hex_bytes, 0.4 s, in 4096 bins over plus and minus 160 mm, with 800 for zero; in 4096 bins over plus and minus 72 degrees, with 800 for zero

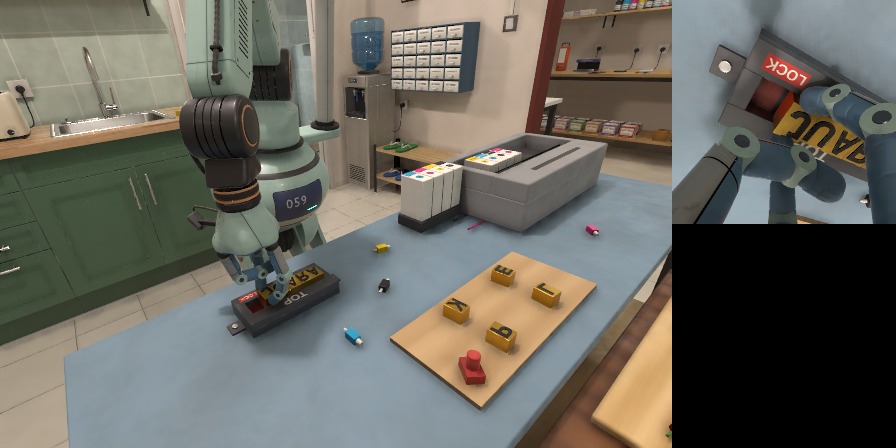R -139 327 433, 3 100 0, 79 -2 61, 33, tips 0 29 102, 20 9 147, -21 10 147. Base. Camera 371, -3 45 89, 100 7 0

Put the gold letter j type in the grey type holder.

800800800800800800AED80080080093284D83A6C686482F800800800
